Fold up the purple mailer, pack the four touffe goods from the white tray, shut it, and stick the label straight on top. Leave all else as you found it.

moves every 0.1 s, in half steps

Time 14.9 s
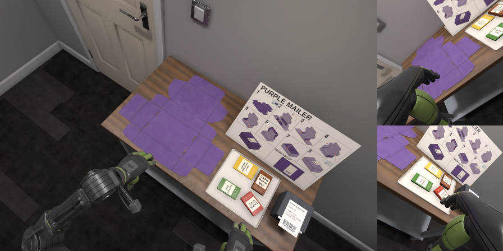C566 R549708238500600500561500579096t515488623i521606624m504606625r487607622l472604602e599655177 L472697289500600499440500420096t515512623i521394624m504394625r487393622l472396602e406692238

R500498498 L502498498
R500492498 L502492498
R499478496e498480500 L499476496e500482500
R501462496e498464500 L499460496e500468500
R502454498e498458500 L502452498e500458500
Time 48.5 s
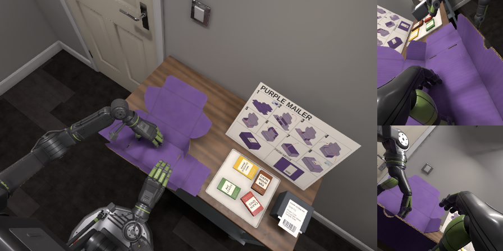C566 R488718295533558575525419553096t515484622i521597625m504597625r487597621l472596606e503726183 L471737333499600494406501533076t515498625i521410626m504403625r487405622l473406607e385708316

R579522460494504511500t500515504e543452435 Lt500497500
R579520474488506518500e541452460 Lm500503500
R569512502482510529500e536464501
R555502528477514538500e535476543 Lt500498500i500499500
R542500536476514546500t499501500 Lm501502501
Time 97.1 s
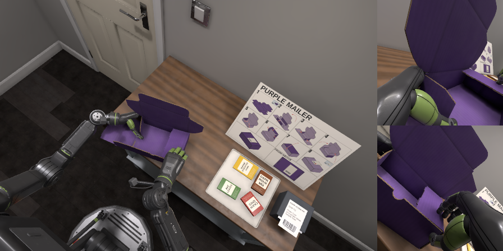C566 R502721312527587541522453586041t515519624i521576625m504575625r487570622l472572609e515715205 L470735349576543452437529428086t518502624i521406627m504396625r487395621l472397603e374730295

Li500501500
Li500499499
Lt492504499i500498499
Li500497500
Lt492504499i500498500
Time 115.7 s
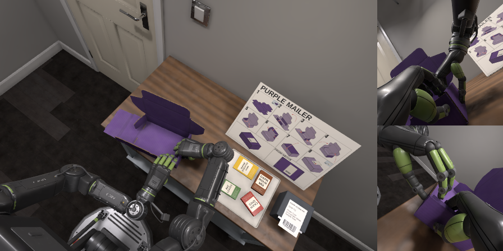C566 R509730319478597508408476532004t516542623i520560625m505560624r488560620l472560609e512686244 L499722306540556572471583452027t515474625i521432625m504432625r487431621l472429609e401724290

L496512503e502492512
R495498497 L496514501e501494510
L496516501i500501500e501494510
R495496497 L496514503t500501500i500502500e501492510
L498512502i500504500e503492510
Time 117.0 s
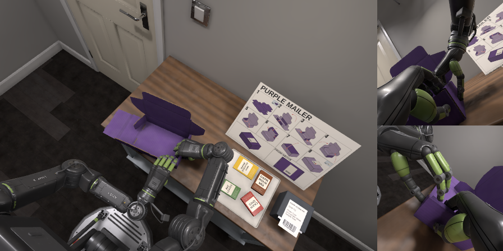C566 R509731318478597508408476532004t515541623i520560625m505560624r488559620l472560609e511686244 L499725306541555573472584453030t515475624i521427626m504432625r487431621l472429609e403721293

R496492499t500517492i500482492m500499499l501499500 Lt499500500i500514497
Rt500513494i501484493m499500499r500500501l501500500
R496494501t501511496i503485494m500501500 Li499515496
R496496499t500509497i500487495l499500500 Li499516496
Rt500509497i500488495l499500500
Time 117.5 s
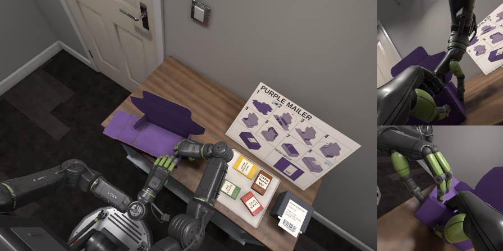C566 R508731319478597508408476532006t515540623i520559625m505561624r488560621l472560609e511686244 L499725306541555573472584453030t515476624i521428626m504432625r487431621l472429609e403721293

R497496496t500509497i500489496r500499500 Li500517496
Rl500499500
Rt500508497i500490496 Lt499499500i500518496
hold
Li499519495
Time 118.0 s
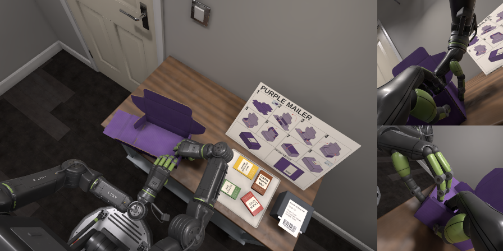C566 R508731318477597508408476531006t515539623i520560625m505561624r488559621l472559609e511686244 L499725306541555573473584453030t515476625i521429626m504432625r487431621l472429609e403721293

Lt499498499
Ri500490497 L496510501i499519494e499496506
Rt501508498 L496512501i499520494e501492510
L496514503t499498500e503492510
L496516503t500499500i500513497r500504500l500504500e501492508
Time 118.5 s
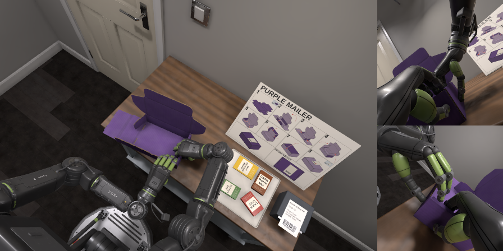C566 R508731318477597508408476531006t515539623i521560626m505561624r488559621l472559609e511687244 L499725306541554573473584453029t515475624i520430626m504432625r487431621l472429609e403719295

L496516503t501495499i500508498m500501499r500506500l500506500
Lt501494499i500507499m500502500
Li500507499
Rt501510497m499499501 Lm500501500
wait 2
Ri500489496m500499499 Lt500499500i500508499
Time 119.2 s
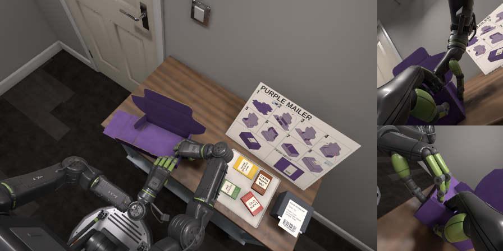C566 R508731318477597508408476532006t515539624i521560626m504560624r488559621l472559609e511686244 L499726306541554573472584453027t515472624i521426626m504433625r487437621l472435609e404718296

Lt500501500i500507499m500499500
Rt502514495i499487495m500498499r500499500l500499500 Lt500502500
Rt504525488i499481492m500495498r500497499 Lt500503500i500506499
Rt505532483i499477490m501494497r500496499l500498500 L499510504t500501500i500507499
Rm501494498 Lt500498500i500509499
Lt500496499m500501500
Ri503476490r501496499l501497499 L498504502
Rt507531484 L498496500i500510498
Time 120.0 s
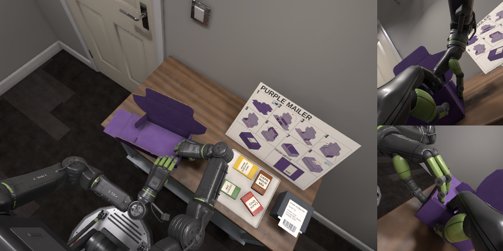C566 R509731318477597508408476531004t514541623i517559625m504559624r487558621l471558609e511686244 L499726306541555573472584453027t516471623i521426626m504434625r487437621l472435609e404719296

L498486498t500497500
Ri498477489l499499500 L495476497
L489466492
L478462487498502500500i500501500
Ri502476489m500496498l502499500 L458458488494506503500t500505501i500494501m500494501r500493501l500495501
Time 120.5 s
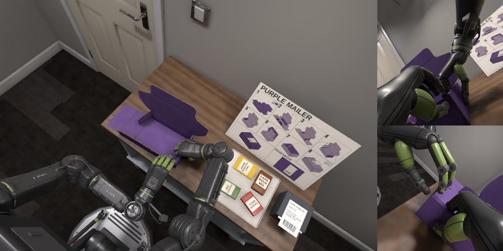C566 R508731318477597508408476531003t516541623i517560626m504558624r488556621l471557609e511686244 L498721305540556572471583452020t516469623i521435624m504434625r487437621l472435609e403718297

R496496499 L437454497486512504500t499519502i500482502m500483502r500483502l499484501e452492543
R493494493500502500500t504530484i503474488 L418458518473522508500t499527501i500475501m500480501r501477501l500476499e418486565
R490496485500504500500 L407462538463530511500t500523500i500480500m500483500l500478498e388476575
R484496476500508500500 L401462545461534512500m500489499r500487499l501487498e367462574
R479494467502512500500i499475489l500499500 L401464545459534512500r500492499l501495499e358448565
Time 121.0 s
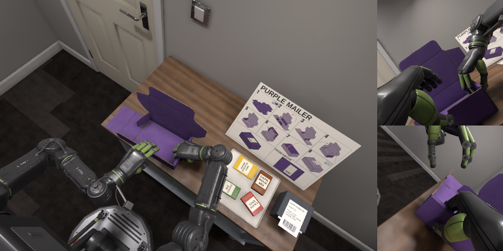C566 R507730316478597508409476534003t516541623i520560626m504559624r488556621l473556609e515690237 L475710311548576544452565441070t515496625i521410626m504412626r488413622l471408608e378712314

R476496459502514500500 L404474546457526510500l501499499e360440549
R473496455500514502500 L409488552453516507500e363438528
R474498457500514502500t501531483i496477489 L412504559448500504500e372444509
R476498463500512500500 L413518567446488504500l500499500
R482498472500508500500 L415526571444486504500
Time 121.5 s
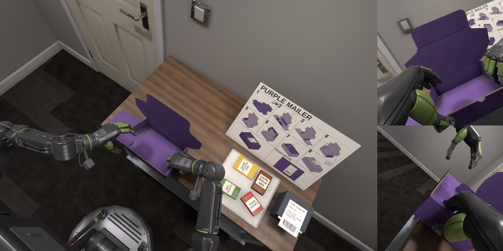C566 R500730305479597511414476546003t518541623i524560626m504559624r488557621l473557610e522699218 L450709325546589502443531424074t515498624i521409626m504409625r488408622l472407607e341697321

R489498481500504502500 L419524568446486504500
R495498491500502502500 L435518554458486502500
L453512535470490500500
L476508516484496500500
L492502503
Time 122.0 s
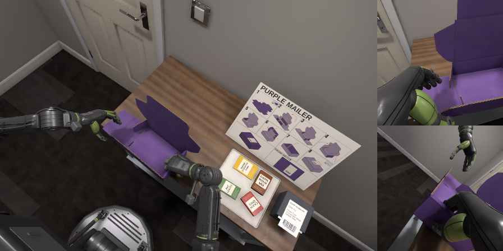C566 R499730303479597512416476548003t518541623i523560626m504559624r488557621l473557609e522700215 L435714338546585475451501413074t515498624i521409626m504409625r488408622l472407608e325688317

Rt500530484i496476489l501499499
hold
hold
hold
R502498498 L501496496
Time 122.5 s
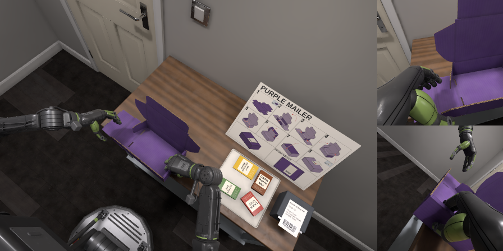C566 R499730303479597512416476548003t518541623i524560626m504559624r488557621l474557609e522700215 L435714337546585475451501413074t515498624i521409626m504409625r488408622l472407608e325688317

R502500498 L503496495
Rt499530484m500497499
R502498498
hold
R500498498i496475488l501499499
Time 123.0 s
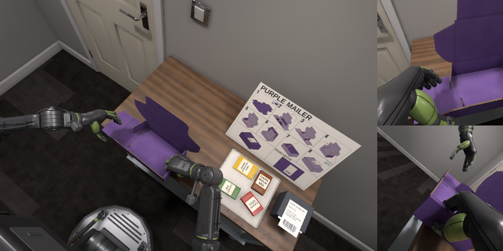C566 R499730303479597512416476548004t518541623i524560626m504559624r488557621l474557609e522700215 L435714337546585475451501413074t515498624i521409626m504409625r488408622l472407608e326688317

R500498500
R502498500502498500500
R502496502502496500500l501500500
R505496503500494500500
R505496503500494500500i501474488l500501500
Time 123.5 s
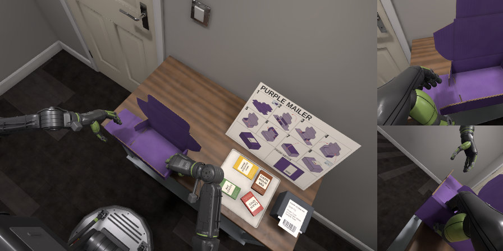C566 R500730304479597511414476545003t515541623i518560626m504559624r488557621l475558609e522699217 L435714337546585475451501413074t515498624i521409626m504409625r488408622l472407608e326688317

R504496501500496500500l498501500
R500498500500500500500t500516493i501486495m500498499r500499500l499500500
R498496498500504498500t500501500i499500500m500499500r500499500l501499500
R496494499497510494500t500498500i499502500m500502500r500502500l501501500
R494494499497514492500t500497500i499505500m500504500r500504499l500503500
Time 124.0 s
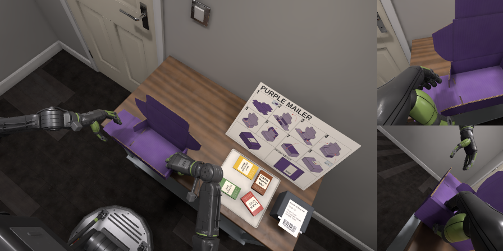C566 R500730304482598510415479549008t516539624i520562626m504561625r488559622l475559609e522699217 L435714337546585475451501413074t515498624i521409626m504409625r488408622l472407608e326688317

R494480499494514489500t500490500i499508499m500509500r500505499l500508500
R494458499492510485500t500487500i500506499r500507500l499508500
R498440502489506481500t500490501i501502500m500504501l499506500e515454518
R508432503489504481500t500496500i502499500m500499500l498503500
R516442502492502485500m500498500
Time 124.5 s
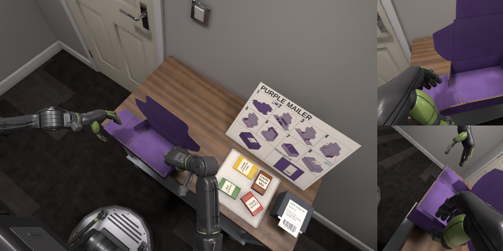C566 R501716305497600503417496556025t515527624i520567626m504567625r488566621l473568609e525690220 L435714337546585475451501413074t515498624i521409626m504409625r488408622l472407608e326688317

R522468501493500491500
R520492501l500501500
R512510498
R504518497
R500520498
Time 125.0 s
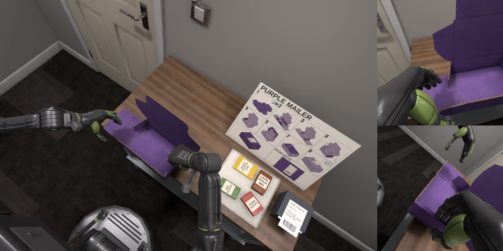C566 R504717305499600500417499556023t516528624i521566625m504566625r488566621l473569609e525687222 L435714337546585475451501413074t515498624i521409626m504409625r488408622l472407608e326688317

R500518498
R501524496
R503526495m500501501
R503528495i500503502
Ri500504502
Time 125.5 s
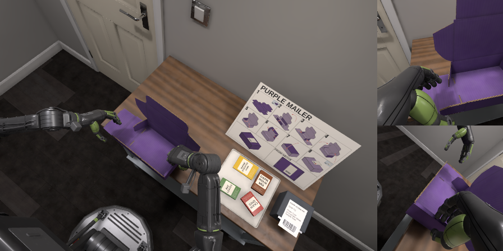C566 R503717305498600502417498556021t516528624i521563624m504564624r488566621l473569609e525688222 L435714337546585475451501413074t515498624i521409626m504409625r488408622l472407608e326688317

Ri500505503m500503502
Ri500506502m500504502
Ri500507502
Ri500508502m500504502
hold
Ri500508502m499504502
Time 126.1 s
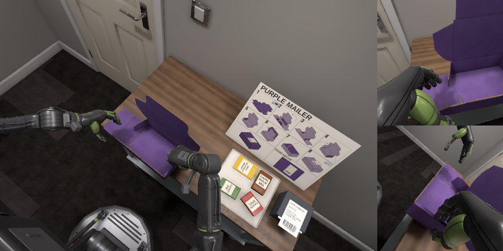C566 R503717305498600502417497556022t516528624i521564625m504566625r488566621l473569609e525688222 L435714337546585475451501413074t515498624i521409626m504409625r488408622l472407608e326688317

Ri500509502
L502500500
Rm500504502 L504500501
Ri501510503
Rm500504502
hold
Ri501511502
hold
R501524496
R501518496m499503501
